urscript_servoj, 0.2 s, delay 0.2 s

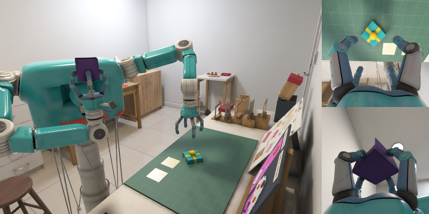R joints 69 17 -80 94 -112 -97 82, 361 0 483, 0 0 100, -99 15 0, 60, tips 0 -37 123, 40 0 123, 0 37 124, -39 0 124. L joints 92 86 -110 113 -84 61 19, 397 409 166, 0 0 -100, 94 -35 0, 100, tips 0 57 124, 56 0 123, 0 -56 123, -56 0 123. Torso joints 483. Camera 1042 -125 579, -81 48 -33, 52 85 -4
servoj([1.1970, 0.3030, -1.4039, 1.6349, -1.9503, -1.6908, 1.4269]) # right
rq_move(134) # right
set_thumb([0.000, -0.037, 0.123]) # right
set_index([0.040, 0.000, 0.123]) # right
set_middle([0.000, 0.037, 0.124]) # right
set_ring([-0.039, 0.000, 0.124]) # right
servoj([1.6047, 1.5064, -1.9160, 1.9691, -1.4587, 1.0644, 0.3329]) # left
rq_move(54) # left
set_thumb([0.000, 0.057, 0.124]) # left
set_index([0.056, 0.000, 0.123]) # left
set_middle([0.000, -0.056, 0.123]) # left
set_ring([-0.056, 0.000, 0.123]) # left
set_torso([0.483])

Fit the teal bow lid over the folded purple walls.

rq_move(136) # right
set_index([0.036, 0.000, 0.122]) # right
set_middle([0.000, 0.036, 0.124]) # right
set_ring([-0.036, 0.000, 0.124]) # right
servoj([1.4704, 1.4163, -1.9754, 1.8772, -1.5438, 0.8976, 0.3885]) # left
rq_move(53) # left
set_index([0.057, 0.000, 0.123]) # left
set_middle([0.000, -0.057, 0.123]) # left
set_ring([-0.057, 0.000, 0.124]) # left
